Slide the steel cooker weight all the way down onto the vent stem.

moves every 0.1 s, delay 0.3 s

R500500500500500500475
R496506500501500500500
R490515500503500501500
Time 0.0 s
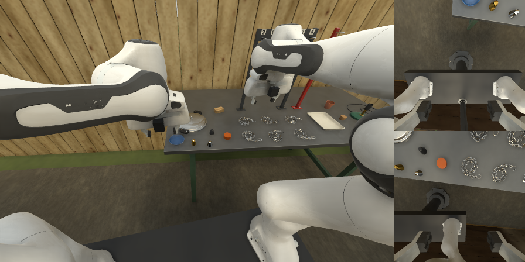C541 R576588400500600500598500518080e579532280 L468591349500600500598500518080e396531253

R483525501504500501500
R478533501505500501500
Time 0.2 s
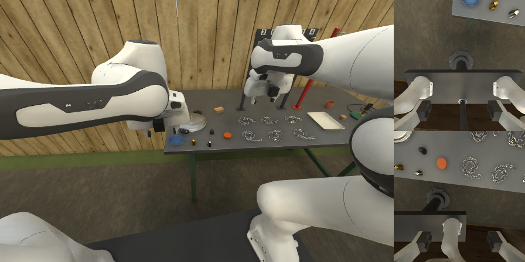C541 R576589400500600500598500518080e579532280 L468591349500600500598500518080e396531253

R474539501505500501500
R473540501505500501500
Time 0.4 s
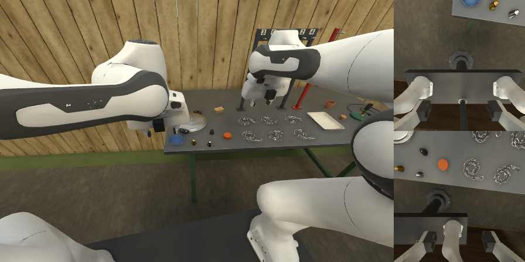C541 R573593400499600502598500518056e579533279 L468591349500600500598500518080e396531254

R473540501505500501500
R473540501505499501500
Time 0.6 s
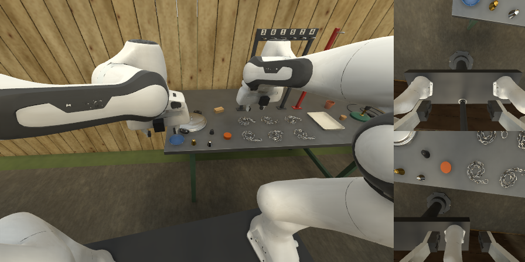C541 R568601400499600506598500518055e579533278 L468591349500600500598500518080e396531253

R473541501505499501500
R473541502505500501500
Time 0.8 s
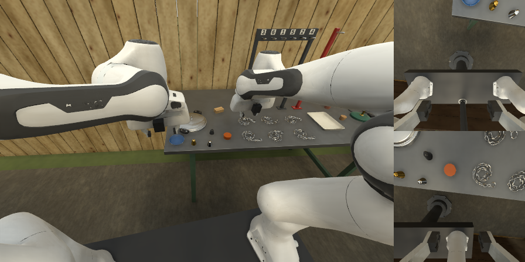C541 R562609401498600509598500517055e578532279 L468591349500600500598500518080e396531253

R472541501505500501500
R472540501505500501500
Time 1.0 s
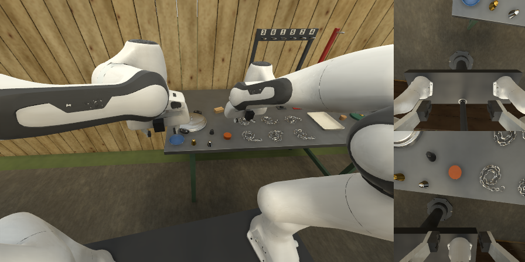C541 R556618401498599512598500518055e578532282 L468591349500600500598500518080e396531254

R474539501505500501500
R476536501505499502500
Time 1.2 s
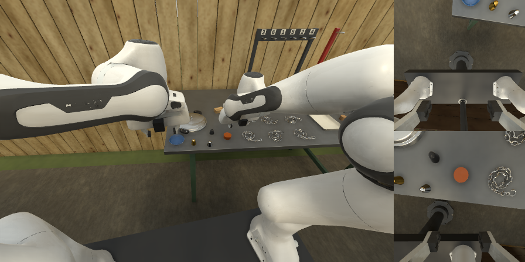C541 R551627402498599515598500517055e577531286 L468591349500600500598500518080e396531253

R480530500505499502500
R484524501505500501500
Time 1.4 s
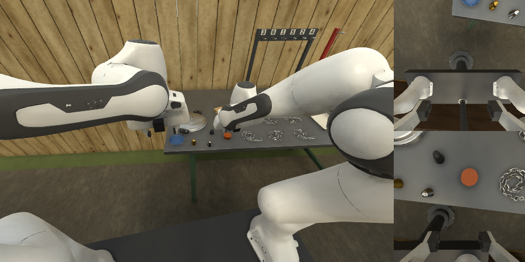C541 R545636402497598518598499517055e575530291 L468591349500600500598500518080e396531253

R489515501
R495507500
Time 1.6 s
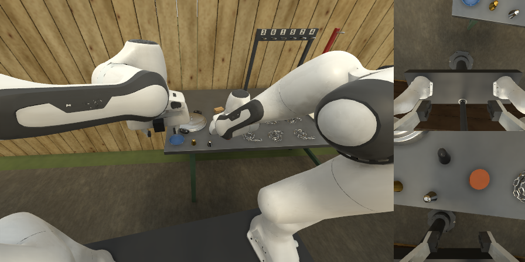C541 R540643402496598522598500518055e573530298 L468591349500600500598500518080e396531253

hold
hold
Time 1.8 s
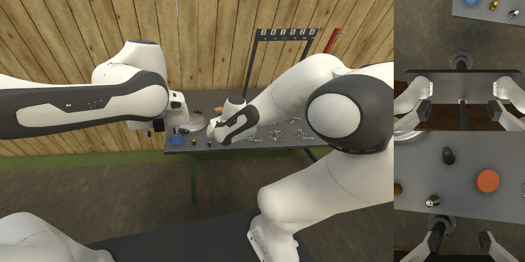C541 R537648402496597525598500518055e571530303 L468591349500600500598500518080e396531253

R499501501
R490503502
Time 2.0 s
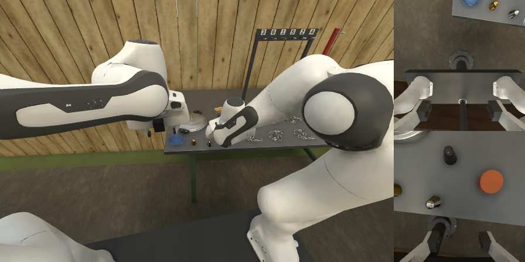C541 R536648402496597525598500517055e571530305 L468591349500600500598500518080e396531254

R479506503
R469510504
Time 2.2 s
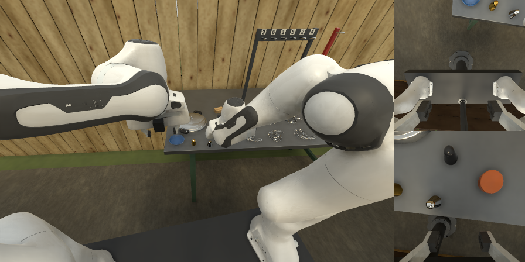C541 R536648402496597525598500518055e571530305 L468591349500600500598500518080e396531253

R466514506
R473521508
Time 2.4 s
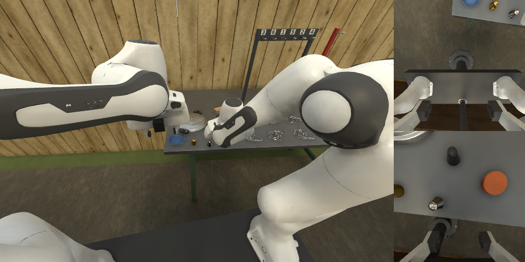C541 R533649403496597525598500518055e570531306 L468591349500600500598500518080e396531253

R485526508
R494525507
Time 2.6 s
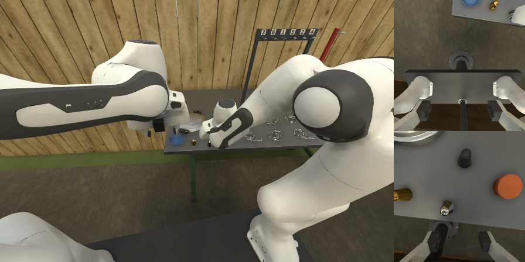C541 R526652404496597525598499517055e569531311 L468591349500600500598500518080e396531254

R497518505
R500509502
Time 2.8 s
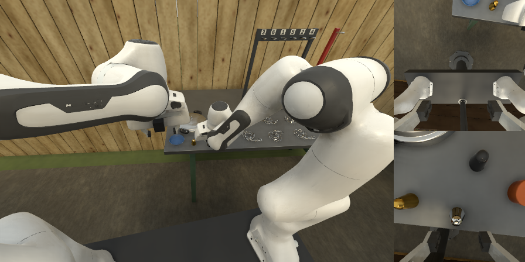C541 R521657406496597525598499517055e568533318 L468591349500600500598500518080e396531254

hold
R500501500
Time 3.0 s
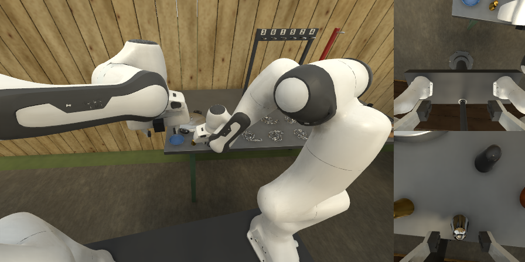C541 R520662407496597525598499517055e567535325 L468591349500600500598500518080e396531253

hold
hold
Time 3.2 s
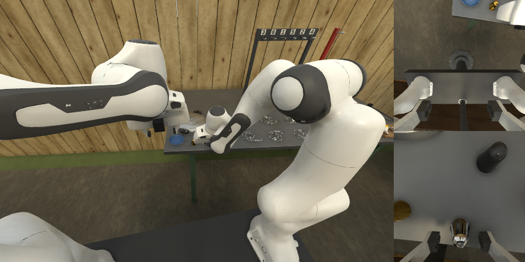C541 R520663407496597525598500518055e567536328 L468591349500600500598500518080e396531253

R501499500501500500460
R501500500500500500460
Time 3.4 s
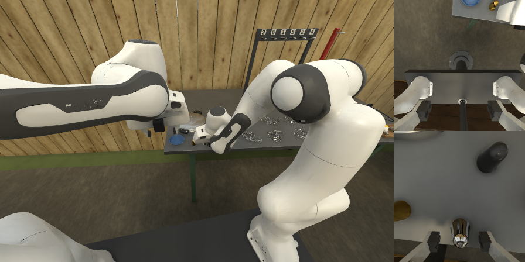C541 R520663407496597525598500518055e567536328 L468591349500600500598500518080e396531253

R500500500500500500460
hold
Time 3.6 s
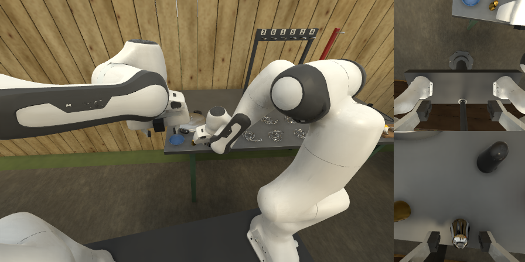C541 R520663407496597525598500518055e567536328 L468591349500600500598500518080e396531254

R500500500500500500460
R500500500500500500469
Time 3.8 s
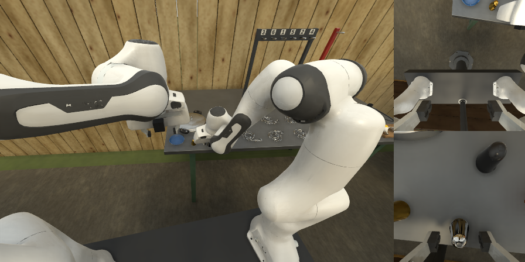C541 R520663407496597525598500518055e567536328 L468591349500600500598500518080e396531254

hold
hold
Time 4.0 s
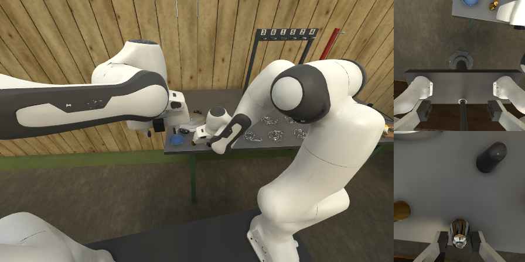C541 R520663407496597526598500518025e567536328 L468591349500600500598500518080e396531254

hold
hold
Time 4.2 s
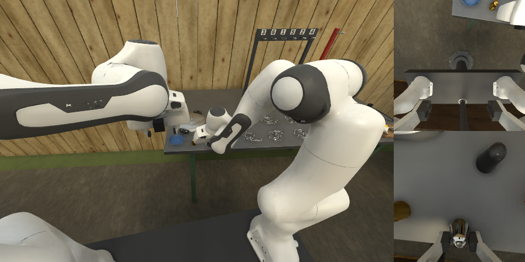C541 R520663407496597526598500518024e567536328 L468591349500600500598500518080e396531253

R500490500
R500478500
R500464501
R499456503500500500500
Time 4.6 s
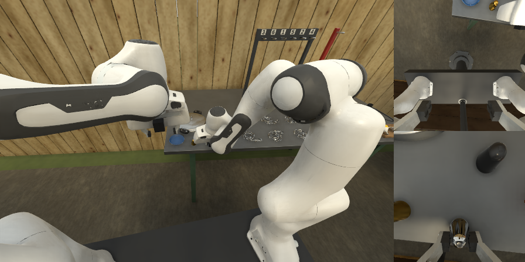C541 R520663407496597526598500517024e567536328 L468591349500600500598500518080e396531253

R496454513
R493459526
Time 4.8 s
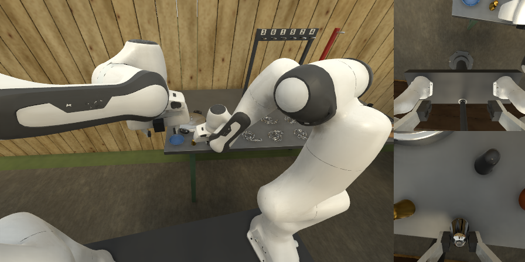C541 R520659407495597526598500518024e567535324 L468591349500600500598500518080e396531254

R490473539
R488486547
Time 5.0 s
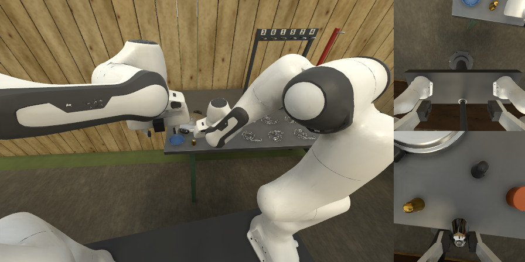C541 R520650408495597526598500518024e568532316 L468591349500600500598500518080e396531254

R487495551
R488498552
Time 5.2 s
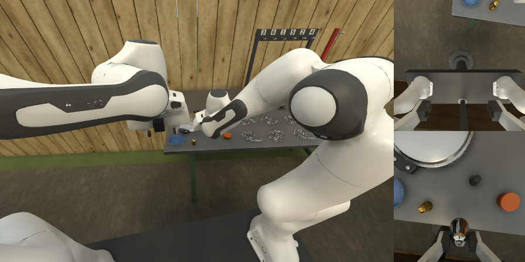C541 R518641413495597525598500518024e568532313 L468591349500600500598500518080e396531254

R487499552
R487500551
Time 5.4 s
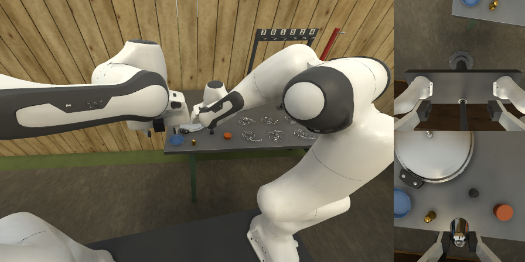C541 R516637423496597525598500518024e567533320 L468591349500600500598500518080e396531253

R488500547
R490500542
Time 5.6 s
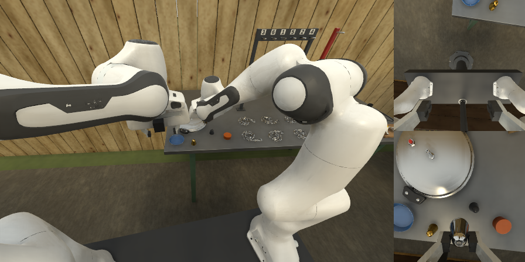C541 R513637434496597525598500518024e567537330 L468591349500600500598500518080e396531253

R492500533
R493500523
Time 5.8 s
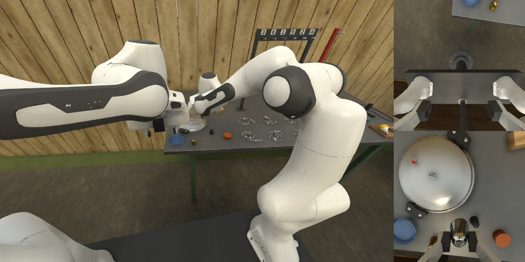C541 R510637446496597524598500518024e566541339 L468591349500600500598500518080e396531253

R495499513
R498499507
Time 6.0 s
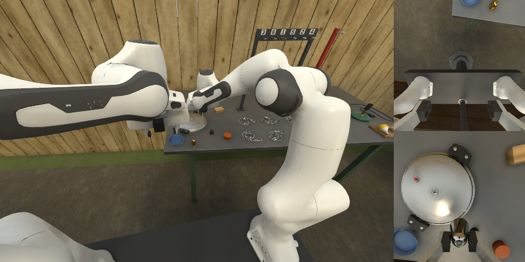C541 R508637455496597524598500518024e564546346 L468591349500600500598500518080e396531253

hold
hold
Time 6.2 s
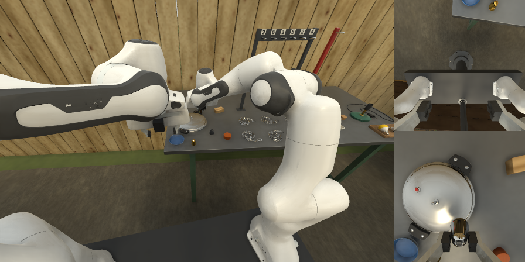C541 R507637460496597525598500518024e563549350 L468591349500600500598500518080e396531253

hold
R490501501
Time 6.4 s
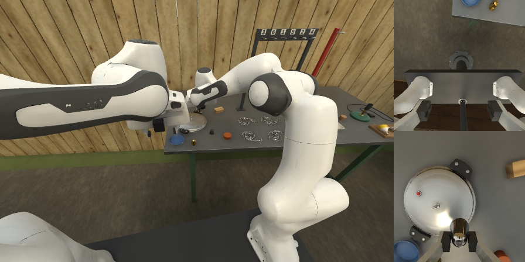C541 R506637462496597525598500518024e563550351 L468591349500600500598500518080e396531253

R480504502
R472507502
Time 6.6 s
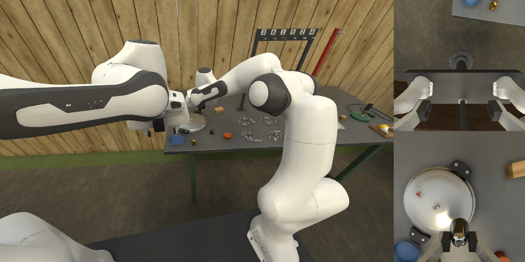C541 R507637462495597525598500518024e563550351 L468591349500600500598500518080e396531253

R471507503
R475505503
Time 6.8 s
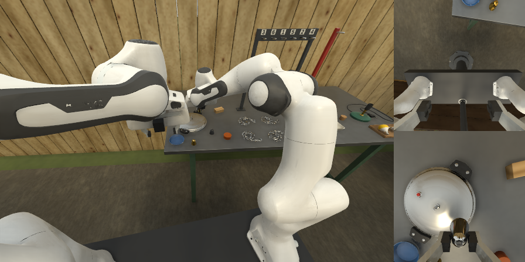C541 R505637463495597526598500518024e562551351 L468591349500600500598500518080e395531254

R482504502
R491501501
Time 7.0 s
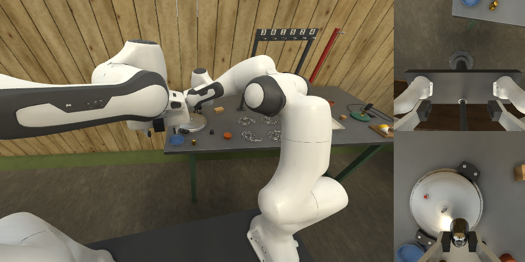C541 R499639463496597525598500518024e560553353 L468591349500600500598500518080e396531254

R496501500
R498500500
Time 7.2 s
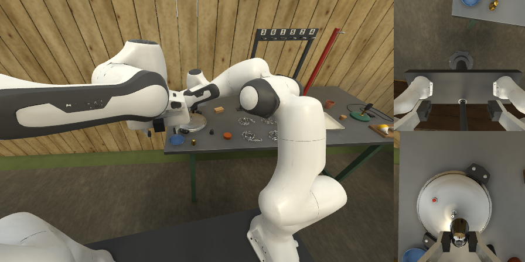C541 R494640464496597525598500518024e557556355 L468591349500600500598500518080e396531253

hold
hold
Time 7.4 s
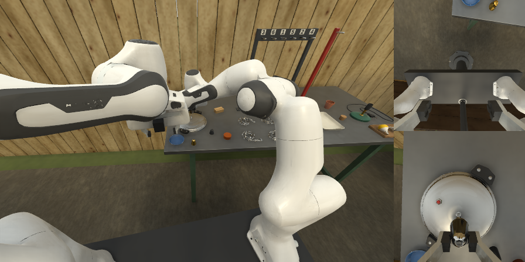C541 R491641464496597525598500518024e556557356 L468591349500600500598500518080e396531253

R500499500
hold
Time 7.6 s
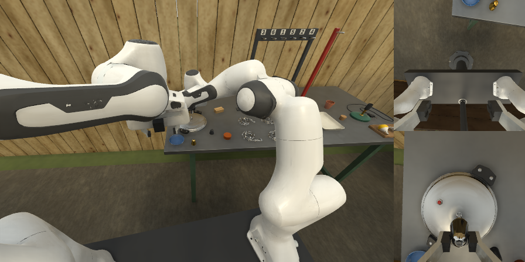C541 R491641464495597525598500518024e556557356 L468591349500600500598500518080e396531253

hold
R500505499
R500511499
R501514499
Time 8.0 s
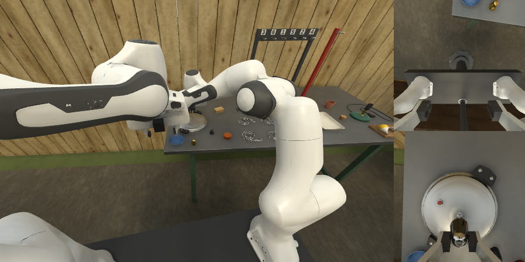C541 R491641464495597525598500518024e556557356 L468591349500600500598500518080e396531253

R501511500
R500509500
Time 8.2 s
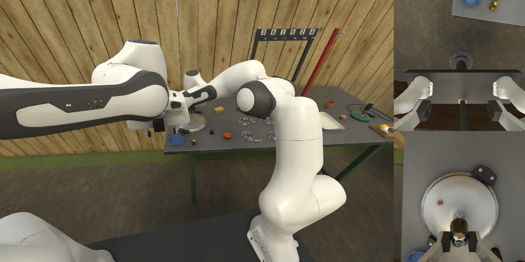C541 R491642464495597525598500518024e556557356 L468591349500600500598500518080e396531254

R500509500
R500508500
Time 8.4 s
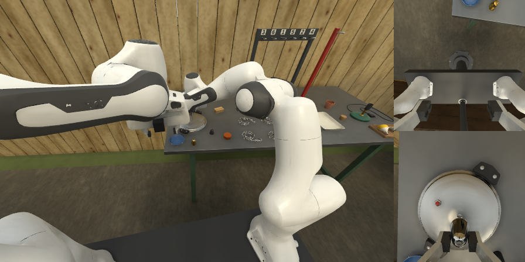C541 R491645464495597525598500518024e556558357 L468591349500600500598500518080e396531253

R500505500
R500502500
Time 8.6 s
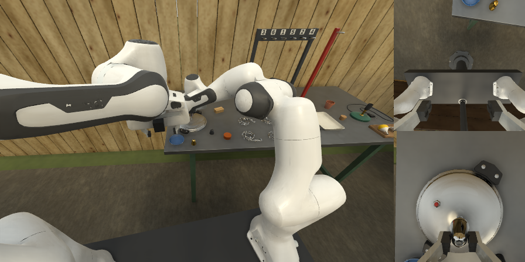C541 R491647464495597525598500518024e555559358 L468591349500600500598500518080e396531253

hold
hold
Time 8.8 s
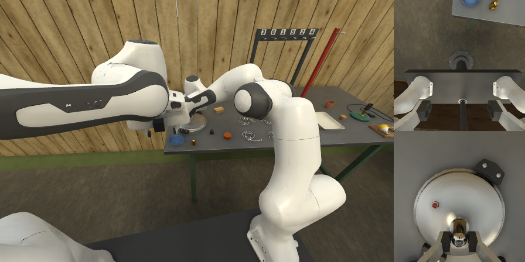C541 R491649464495597525598500518024e555560358 L468591349500600500598500518080e396531253

R500503500
R500506500
R500507500
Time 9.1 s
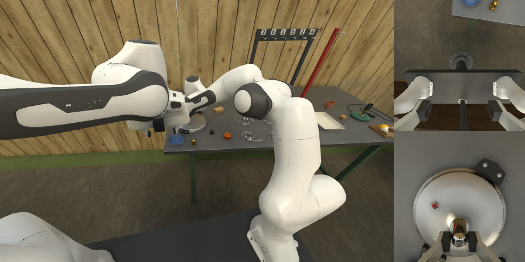C541 R491649464495597526598500518024e555560358 L468591349500600500598500518080e396531253

R500506500
R500506500
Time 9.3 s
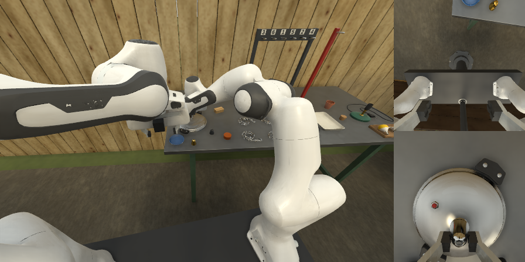C541 R491649464495597526598500518024e555560358 L468591349500600500598500518080e396531254

R500506500
R500504500
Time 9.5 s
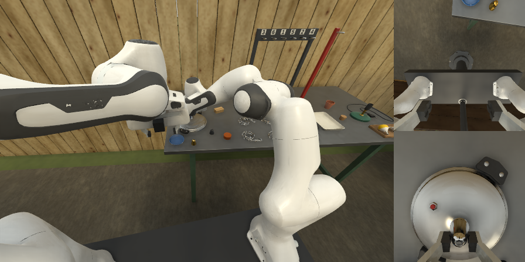C541 R491651464495597525598500518024e555561359 L468591349500600500598500518080e396531253

hold
hold
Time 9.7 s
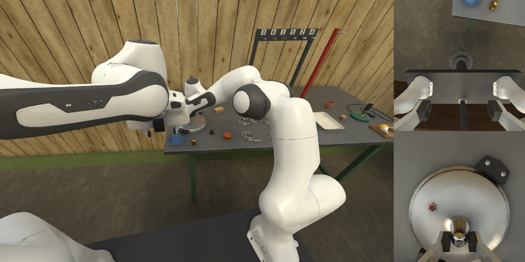C541 R491653464495597525598500518024e555561359 L468591349500600500598500518080e396531253

R500502500500500500531
hold
